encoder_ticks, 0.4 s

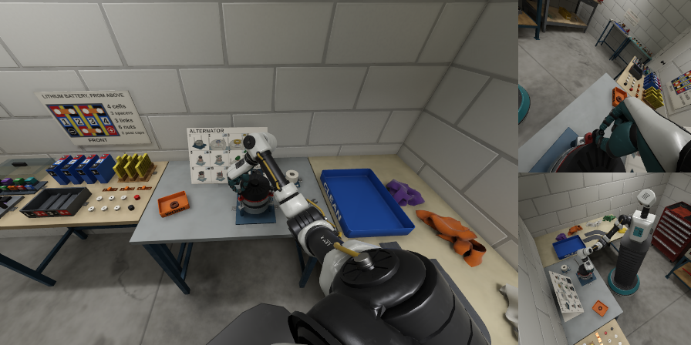R joints 33 26 86 59 -101 -54, 522 -303 184, 0 0 -100, 43 90 0, 2, tips 15 34 124, 16 58 125, 7 43 73, -10 40 66, -21 39 59. Torso joints 443. Base. Head -37 41. Camera 60 -55 733, 60 -45 -66, -60 -80 0
2427,2345,3031,2723,900,1431,2,15,34,124,16,58,125,7,43,73,-10,40,66,-21,39,59,443,0,0,2048,1626,2519

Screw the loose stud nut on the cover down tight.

2292,2293,3230,2409,1048,1928,0,17,48,120,18,45,121,7,43,68,-10,40,61,-21,39,56,443,0,0,2048,1626,2518
